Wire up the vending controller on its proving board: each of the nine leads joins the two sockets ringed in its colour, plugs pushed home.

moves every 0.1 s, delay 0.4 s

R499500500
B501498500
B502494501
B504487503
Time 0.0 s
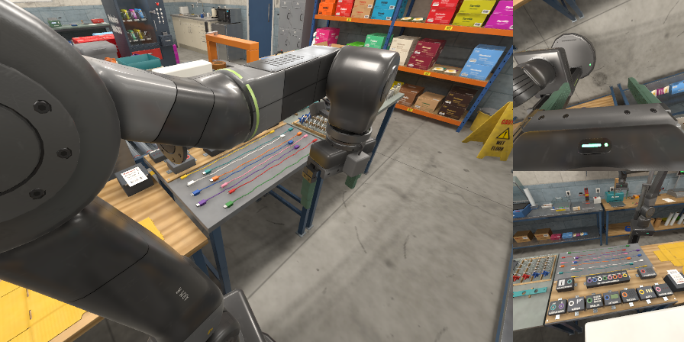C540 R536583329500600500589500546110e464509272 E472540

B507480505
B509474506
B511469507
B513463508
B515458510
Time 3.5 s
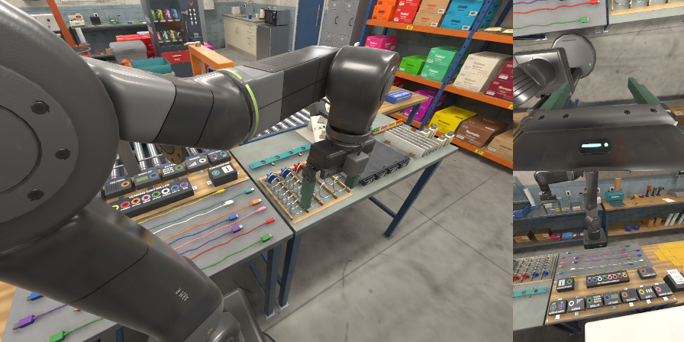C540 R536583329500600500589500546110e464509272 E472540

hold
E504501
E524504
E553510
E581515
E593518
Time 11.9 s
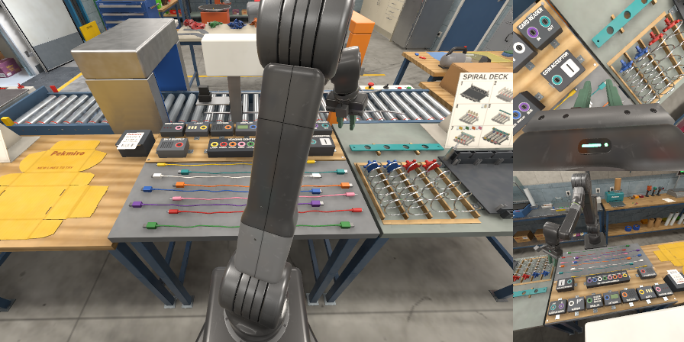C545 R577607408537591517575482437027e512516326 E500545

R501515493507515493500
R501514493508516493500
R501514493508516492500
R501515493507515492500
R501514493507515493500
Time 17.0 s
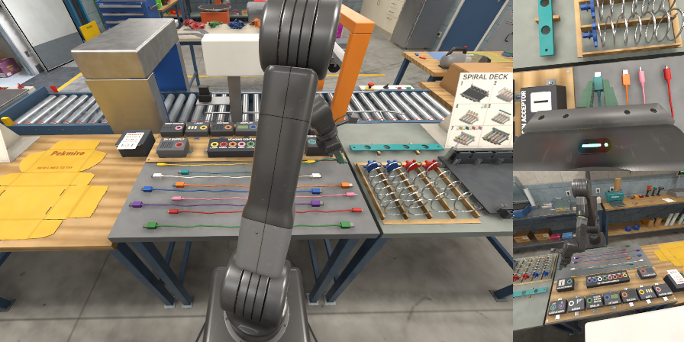C545 R575630396549587500500500400017e513520335 E500545

R491482507499500518500
R490483510500500518500
R489484512500500518500
R489486514500500518500
R490489516500500518500
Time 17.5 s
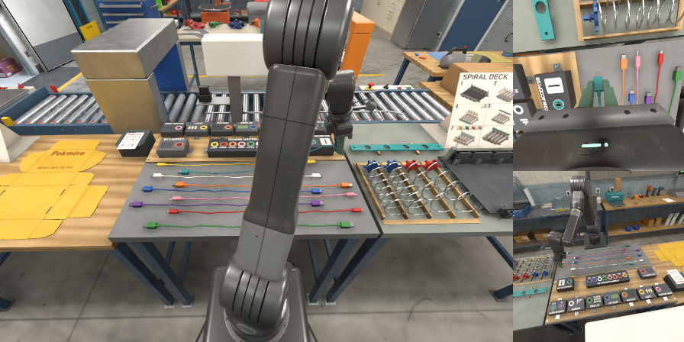C545 R570620399516599499500499400017e516519331 E500545

R490492518500500519500
R490494519500500519500
R490496519500500518500
R489498519500500518500
R490500519500500518500
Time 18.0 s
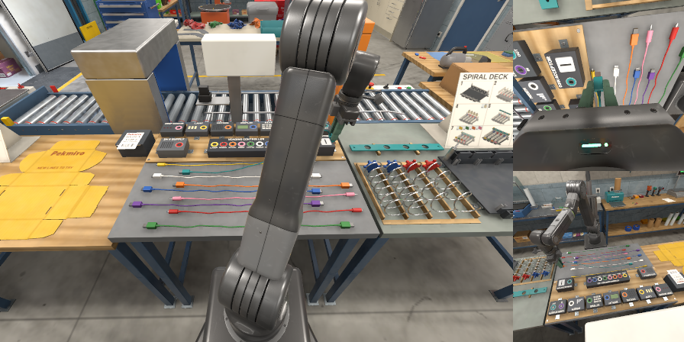C545 R564614408482598500500500400017e523524338 E500545

R491502518500500517500
R491505517500500516500
R491508516500500515500
R493512514500501511500
R495515511500501506500
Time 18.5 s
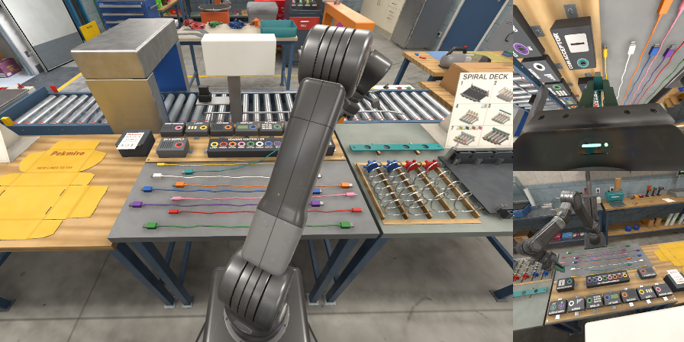C545 R559613419450587499501500400017e533535349 E500545

R496517507
R497518504
R499514501
R499508499
R499503499
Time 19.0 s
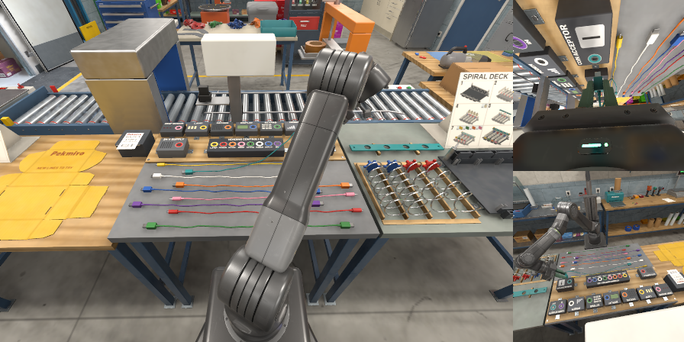C545 R556621426436577499500500400017e538545357 E500545

hold
hold
hold
hold
hold
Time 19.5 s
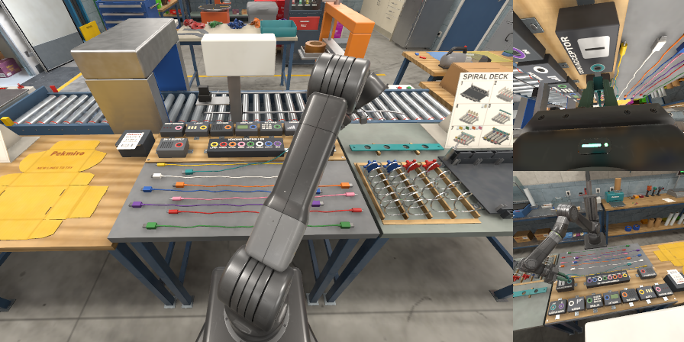C545 R556625427436577500500500400017e539546358 E500545

hold
R499503499
R498507498501499500500
R498508498
R498507499500500500500
R498509499
R499511499
R498513499
R498514499
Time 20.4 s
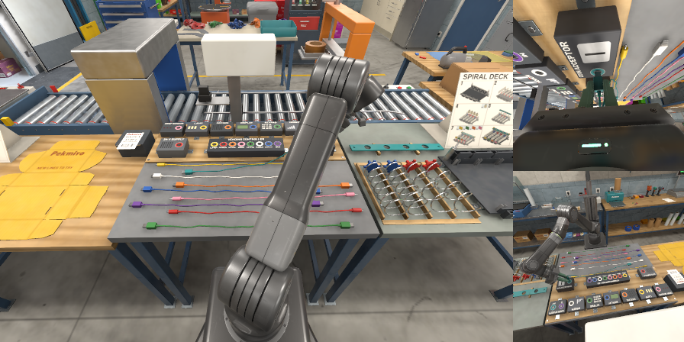C545 R556629427436577499501500400017e539547359 E500545

R498511499
hold
hold
R498504499500500499500
R499499499500500500500
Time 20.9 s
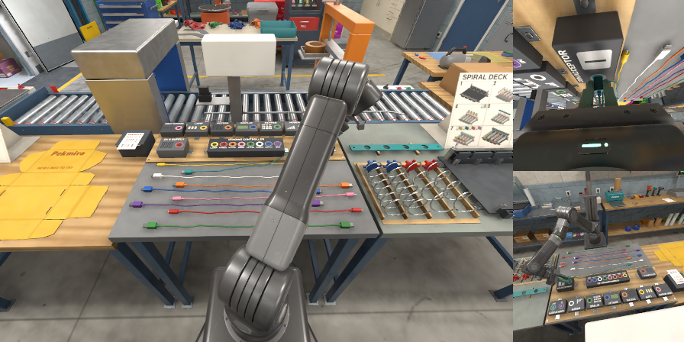C545 R556631427435576500501501400017e540549361 E500545

R499497499
hold
hold
R499497499501500500511
hold
hold
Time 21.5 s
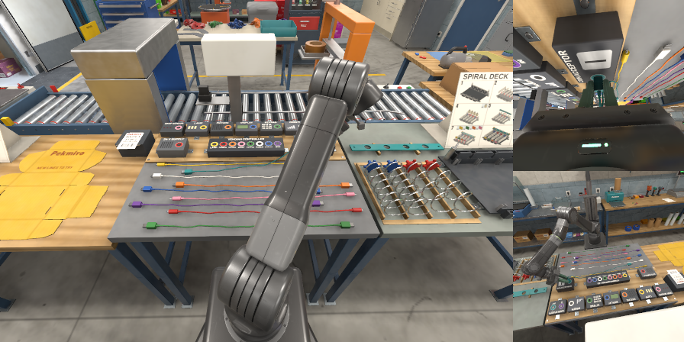C545 R556631427435576499501500400017e540548360 E500545

hold
hold
hold
R501497499
R503491499
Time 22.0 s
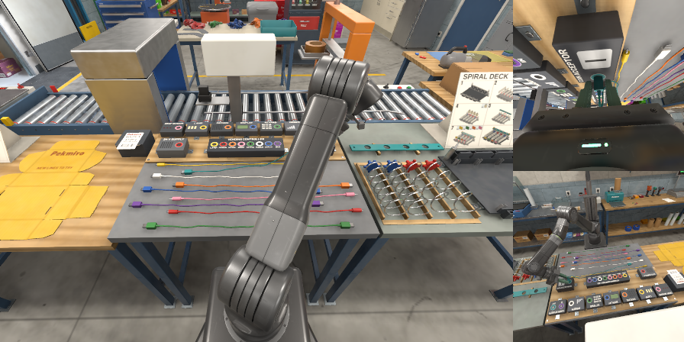C545 R556630427435576500501501400028e540548359 E500545

R504483498
R504477497502498500500
R499475496504496500500
R490477495506494500500
R481482493509491501500
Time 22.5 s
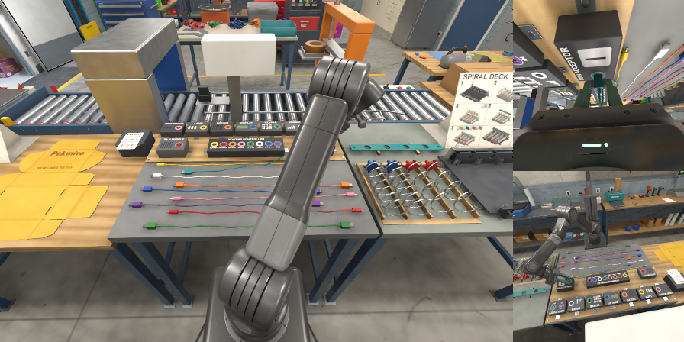C545 R557628427435576500501501400028e540547359 E500545

R477487492511489501500
R474492493512488501500
R473496494513487501500
R473498493513487500500
R473498493513487500500
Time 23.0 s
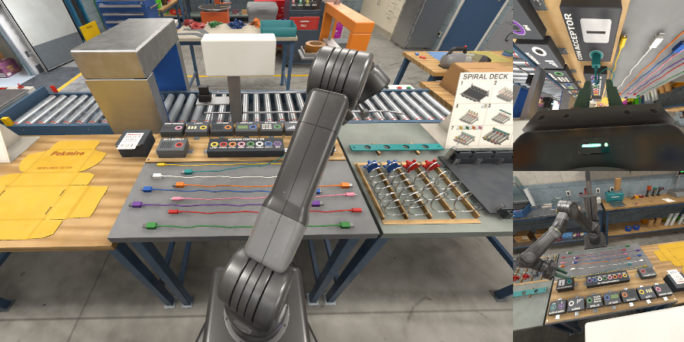C545 R553617424434575501512513402028e535539353 E500545

R472498493514486501500
R472499493514486501500
R472498493513487501500
R473498493513487501500
R473498493513487501500
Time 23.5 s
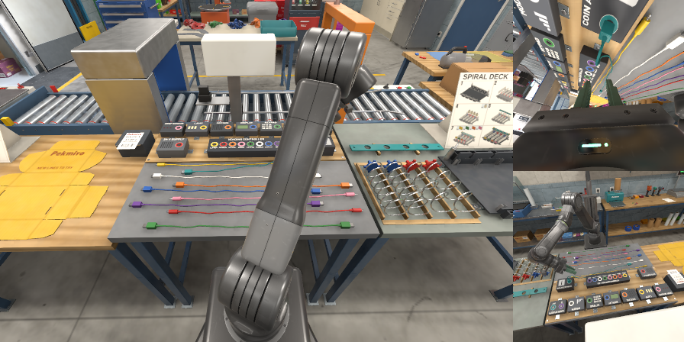C545 R538615421433574504536536414028e528532348 E500545

R473499493513487501500
R473499493513487501500
R472498493513487501500
R473498493513487501500
R473499493513487501500
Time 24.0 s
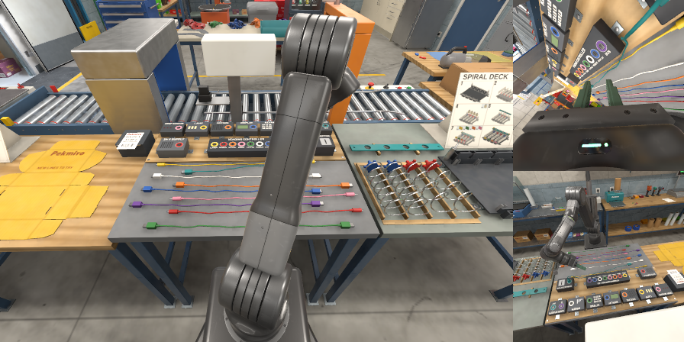C545 R523615418431572505554556438028e521527344 E500545

R473499493513487501500
R473498493513487500500
R473498493514487500500
R473499492513487501500
R473499493513487501500
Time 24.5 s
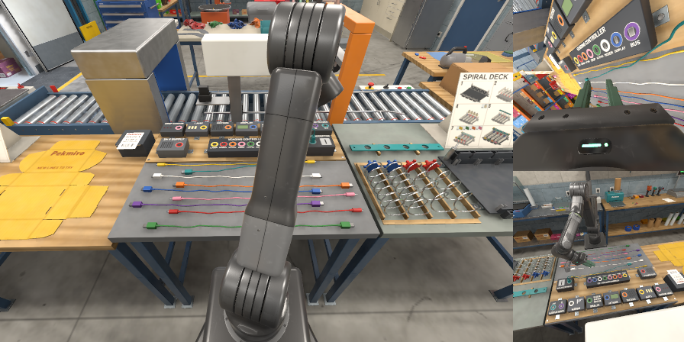C545 R508615415428569505565569469028e514523340 E500545

R473498493513487501500
R473498492513487501500
R474499493513487501500
R473499493513487501500
R473499493514487501500
